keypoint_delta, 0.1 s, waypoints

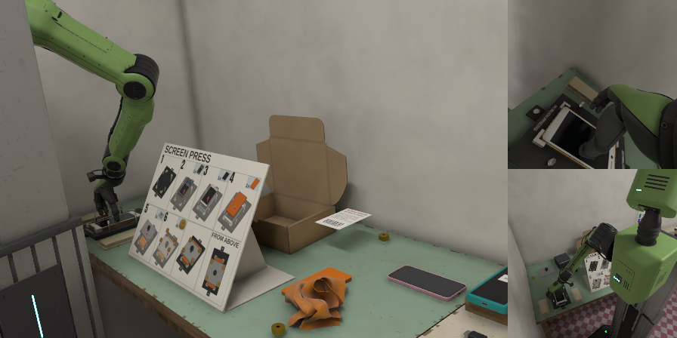R -486 493 1483, 1 100 6, -63 -4 77, 71, tips 13 4 124, 24 90 125, 6 90 125, -10 40 66. Base. Camera 528, -3 26 97, 99 10 0

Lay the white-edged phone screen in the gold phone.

R505504505495500502501500496t503500500i500500499m500500499r500500500 B500500499
